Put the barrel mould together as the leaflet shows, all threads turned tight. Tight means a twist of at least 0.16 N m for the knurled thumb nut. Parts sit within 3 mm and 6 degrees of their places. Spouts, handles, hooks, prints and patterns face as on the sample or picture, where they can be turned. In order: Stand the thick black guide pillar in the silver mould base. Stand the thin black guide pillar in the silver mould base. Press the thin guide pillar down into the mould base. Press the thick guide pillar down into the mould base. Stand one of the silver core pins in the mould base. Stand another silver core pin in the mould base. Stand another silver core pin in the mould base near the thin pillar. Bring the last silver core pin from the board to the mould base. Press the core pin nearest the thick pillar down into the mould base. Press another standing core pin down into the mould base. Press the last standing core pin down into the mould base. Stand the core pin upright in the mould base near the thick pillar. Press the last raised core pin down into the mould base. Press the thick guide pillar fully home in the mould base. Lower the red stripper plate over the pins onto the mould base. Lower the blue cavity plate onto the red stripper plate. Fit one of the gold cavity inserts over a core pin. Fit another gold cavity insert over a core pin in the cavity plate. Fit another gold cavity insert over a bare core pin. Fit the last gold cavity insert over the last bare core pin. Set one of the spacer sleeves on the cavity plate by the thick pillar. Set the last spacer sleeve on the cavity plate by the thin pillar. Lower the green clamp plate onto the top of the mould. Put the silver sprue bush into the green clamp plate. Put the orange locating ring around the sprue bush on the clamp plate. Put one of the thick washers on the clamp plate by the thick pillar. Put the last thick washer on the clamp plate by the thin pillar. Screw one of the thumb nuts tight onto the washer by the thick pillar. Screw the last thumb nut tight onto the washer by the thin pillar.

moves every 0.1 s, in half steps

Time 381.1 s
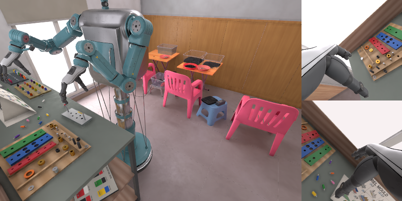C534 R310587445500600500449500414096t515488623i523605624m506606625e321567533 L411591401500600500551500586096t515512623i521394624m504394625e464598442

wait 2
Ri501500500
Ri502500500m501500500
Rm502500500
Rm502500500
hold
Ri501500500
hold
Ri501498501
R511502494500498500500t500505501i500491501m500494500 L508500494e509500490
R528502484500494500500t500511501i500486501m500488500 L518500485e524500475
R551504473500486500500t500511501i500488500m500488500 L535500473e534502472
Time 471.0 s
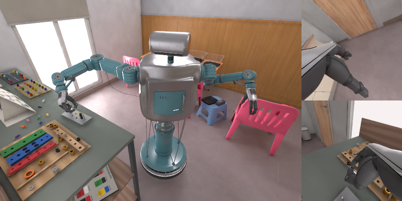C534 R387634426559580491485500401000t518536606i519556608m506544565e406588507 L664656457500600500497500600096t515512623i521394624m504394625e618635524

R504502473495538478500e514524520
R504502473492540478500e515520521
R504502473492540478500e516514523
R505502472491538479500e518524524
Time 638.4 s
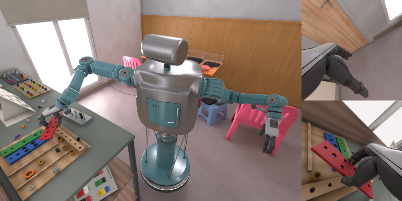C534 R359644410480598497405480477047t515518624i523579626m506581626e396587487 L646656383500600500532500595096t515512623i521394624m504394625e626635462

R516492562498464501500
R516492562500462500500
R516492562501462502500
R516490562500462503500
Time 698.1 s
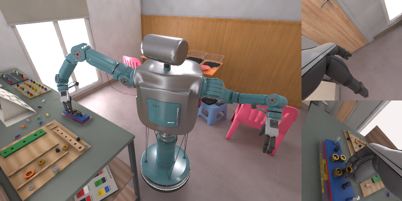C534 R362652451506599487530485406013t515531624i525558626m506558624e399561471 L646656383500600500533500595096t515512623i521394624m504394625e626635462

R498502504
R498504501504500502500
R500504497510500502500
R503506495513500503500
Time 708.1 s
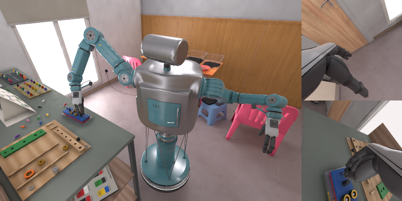C534 R388647440501600498516498401010t515533624i524558626m506557625e417543484 L646656383500600500533500595096t515512623i521394624m504394625e626635462

R500500500498500501500
hold
hold
R500502500
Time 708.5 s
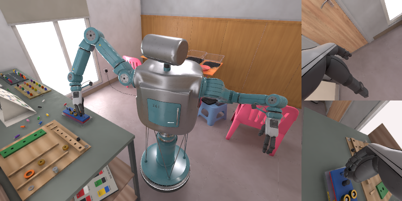C534 R388647440501600497516497401010t515533624i524558626m506557625e417543485 L646656383500600500533500595096t515512623i521394624m504394625e626635462

R500504500
R500506500
R500508500
R500514500
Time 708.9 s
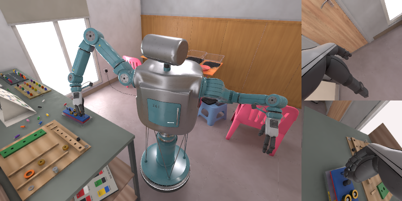C534 R388648440501600497516497401010t515533624i524558626m506557625e416544485 L646656383500600500533500595096t515512623i521394624m504394625e626635462

R500520500
R500524500
R500524500
R500522500
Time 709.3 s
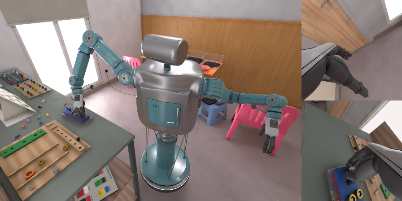C534 R388653439501600497516497401010t515533624i524558626m506557625e414547486 L646656383500600500533500595096t515512623i521394624m504394625e626635462

R500516500
R500510500
hold
hold
R498500501t500506498i499496499m500498499
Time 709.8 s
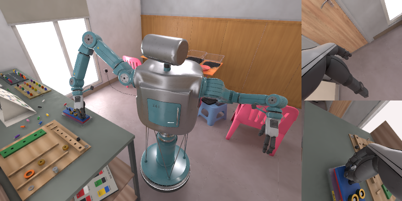C534 R388655439501600497516497401010t515533624i524558626m506557625e412549486 L646656383500600500533500595096t515512623i521394624m504394625e626635462

Rt501500500i500499500m500499500
R500498500t500499500i500501500m500501500
Rt500498500i500502500m500501500
R500498500t500498500m500502500
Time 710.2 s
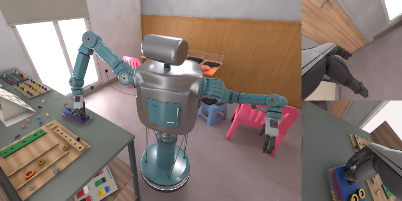C534 R388655440501600497516497401013t515531625i524559626m506559626e413548486 L646656383500600500533500595096t515512623i521394624m504394625e626635462

R500494500t500497500i500503500m500503500
R500476500500496500500t500492500i500511499m500510499
R500456497500490500500t500494500i500512499m500512499
R503436487502480499500i500508500m500508500
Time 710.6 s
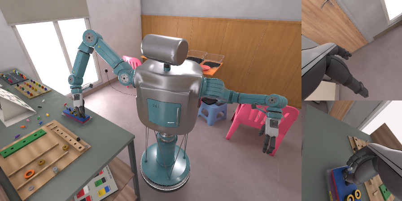C534 R388650439501600497520497402028t515525625i524568625m506567625e415545485 L646656383500600500533500595096t515512623i521394624m504394625e626635462

R502428475502470499500i500502500m500503500
R505438456500464500500
R507454442500462500500m500499500e498494478
R510472434500462500500e481512490
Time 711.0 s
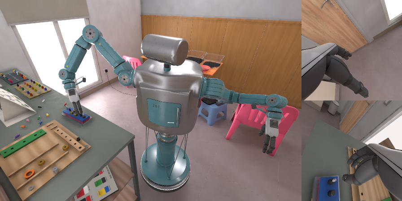C534 R389637431501600498543498410032t515524624i524570625m506570625e418540478 L646656383500600500532500595096t515512623i521394624m504394625e626635462

R509484430501462502500e472520482
R508494428501464502500
R508502428500464500500
R509508430500462500500
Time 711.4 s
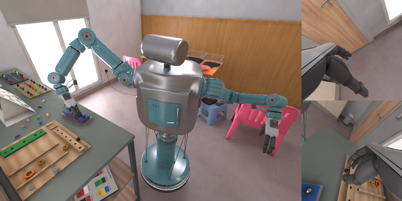C534 R391635416501600500566499425031t515524624i524570625m506570625e411544471 L646656383500600500532500595096t515512623i521394624m504394625e626635462

R511514431498462501500
R509528435498464501500
R507544442498464501500
R505562456500464500500
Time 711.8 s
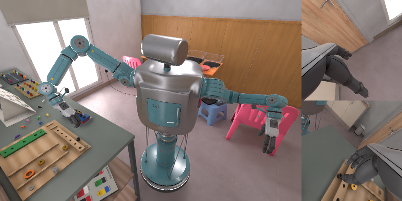C534 R393639404500600500582500443031t515524624i524570625m506570625e404551458 L646656383500600500533500595096t515512623i521394624m504394625e626635462

R504570471500466500500
R503564485498474501500
R502548496498484501500
R500526500498492501500
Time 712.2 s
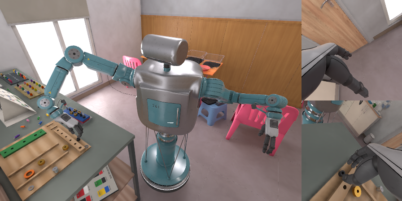C534 R394653398500600500593500463031t515524624i524570625m506570625e398561450 L646656383500600500533500595096t515512623i521394624m504394625e626635462

hold
hold
hold
R500510500
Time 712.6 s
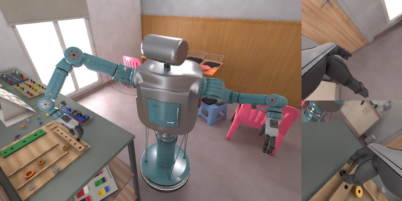C534 R394655398500600500594500465031t515524624i524570625m506570625e398562449 L646656383500600500533500595096t515512623i521394624m504394625e626635462

R502522499
R500528500
R500526500
R500522500
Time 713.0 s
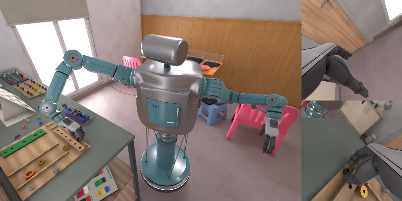C534 R394660398500600500594500465031t515524624i524570625m506570625e397565448 L646656383500600500533500595096t515512623i521394624m504394625e626635462

R500518500
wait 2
R500500500
hold
Rt500503500i500498500m500497500
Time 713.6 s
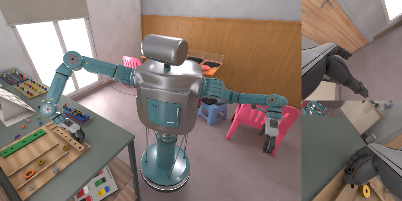C534 R394662398500600500594500465031t515524624i524570625m506570625e396566447 L646656383500600500533500595096t515512623i521394624m504394625e626635462

Rt500505500i500495500m500495500
Rt500505500
Rt500505500i500495500m500495500
Rt500505500i500495500m500495500
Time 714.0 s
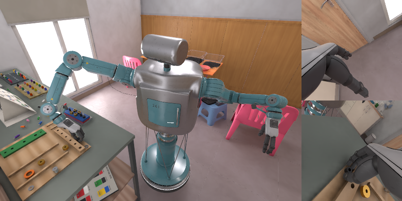C534 R394662398500600500594500465020t515529624i524565625m506564625e396566447 L646656383500600500533500595096t515512623i521394624m504394625e626635462

Ri500495500m500495500
Rt500504500i500495500m500495500
Rt500505500i500495500m500495500
Rt499500500i500495500m500499500
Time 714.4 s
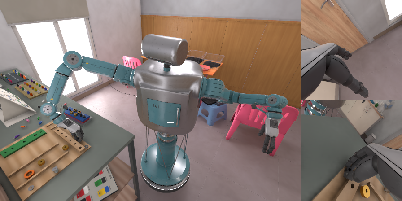C534 R394662398500600500594500465012t516532625i524559626m506560626e396566447 L646656383500600500533500595096t515512623i521394624m504394625e626635462

Rt500502499i500499499m500499499
Rt500507498i499498499m500497498
Rt501513496i499497498m500495497
Rt501511497m500495498
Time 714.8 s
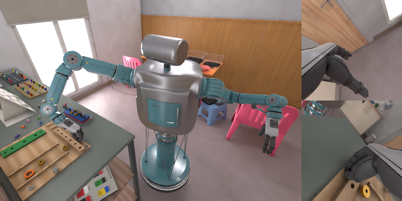C534 R394662398500600500594500465010t515534624i524559625m506559625e396566447 L646656383500600500533500595096t515512623i521394624m504394625e626635462

hold
hold
R500492500i499496499
R500484500m499494498
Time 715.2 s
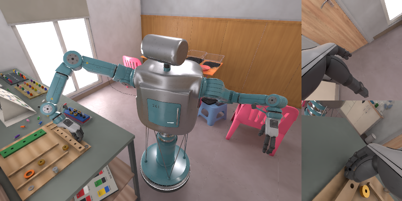C534 R394661398500600500594500465010t515534624i524559625m507560625e396566448 L646656383500600500533500595096t515512623i521394624m504394625e626635462

R498468501500502500500t501510497
R495454507500508500500
R481444527500520500500i499495499
R467446551502530499500t501511497e518460556
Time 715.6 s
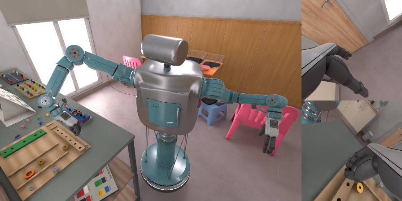C534 R391651402500600500590500456010t515534624i524559625m506559625e398560453 L646656383500600500533500595096t515512623i521394624m504394625e626635462

R457460567500536497500i499495498e517468561
R451474572500536500500t501512496i499494498m500493497
R451486572500536500500
R451490572500538500500
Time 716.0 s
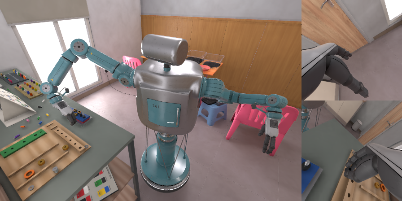C534 R382646415500600499577499436009t516534624i524558625m506559625e401555466 L646656383500600500533500595096t515512623i521394624m504394625e626635462

R452490571500538500500
R453490568500538500500
R453490568502538499500
R453490568502538499500
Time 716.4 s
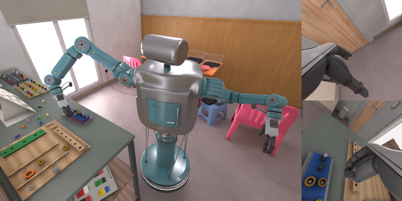C534 R371644432501600499552498415009t516534624i524558625m506559625e404554475 L646656383500600500533500595096t515512623i521394624m504394625e626635462

R454490570500538500500
R452490571500538500500
R451490572500538500500
R449490573501536502500
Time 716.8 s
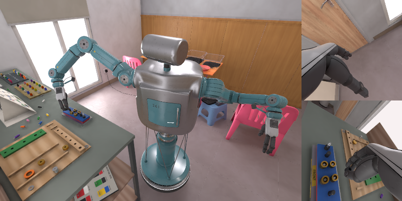C534 R362642445501600498530498405009t516534624i524558625m506559625e406554481 L646656383500600500533500595096t515512623i521394624m504394625e626635462

R451492575501534502500
R452496571500532500500
R462508555500526500500
R475514536500516500500
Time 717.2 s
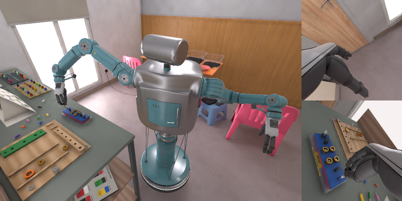C534 R351642460500600498506498400009t516534624i524558625m506559625e406557485 L646656383500600500533500595096t515512623i521394624m504394625e626635462

R488512517
R497504505501502502500
hold
hold
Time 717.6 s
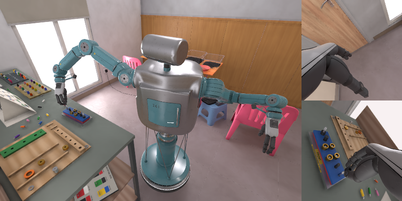C534 R350643462500600498504498400009t516534624i524558625m506559625e405558486 L646656383500600500533500595096t515512623i521394624m504394625e626635462

R500504500
R501510502499500498500
R501512502
R500512500
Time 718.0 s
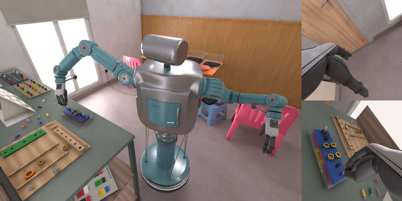C534 R350645462500600498504498400009t516534624i524558625m506559625e405559486 L646656383500600500533500595096t515512623i521394624m504394625e626635462

R500512500
R500510500
R500506500
hold
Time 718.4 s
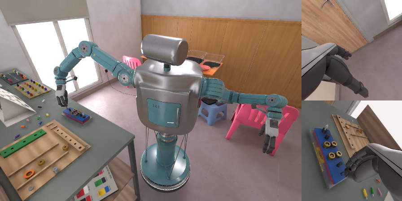C534 R351647462500600498504498400009t516534624i524558625m506559625e404560486 L646656383500600500533500595096t515512623i521394624m504394625e626635462

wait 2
R500502500
R500504500
R500506500
R500508500
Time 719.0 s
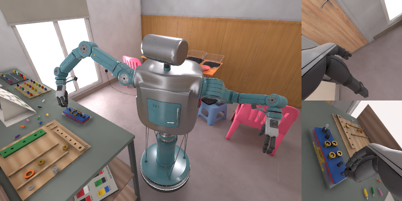C534 R351648462500600498504498400009t516534624i524558625m506559625e404561486 L646656383500600500533500595096t515512623i521394624m504394625e626635462

R500514500
R500520500
R500524500
R500524500
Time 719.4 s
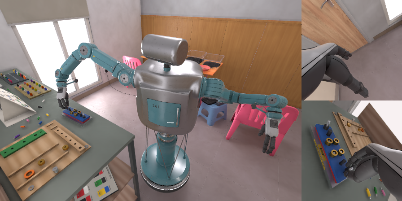C534 R351652462500600498504497400009t516534624i524558625m506559625e403563486 L646656383500600500533500595096t515512623i521394624m504394625e626635462

R500522500
R500518500
hold
hold
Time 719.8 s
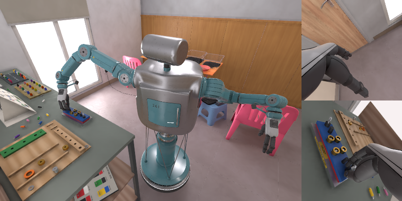C534 R350655462500600498504497400009t516534624i524558625m506559625e402565486 L646656383500600500533500595096t515512623i521394624m504394625e626635462

hold
Rt500506499i499497499m500497499
Rt500501500i500499500m500499500
R500498500t500499500i500501500m500501500
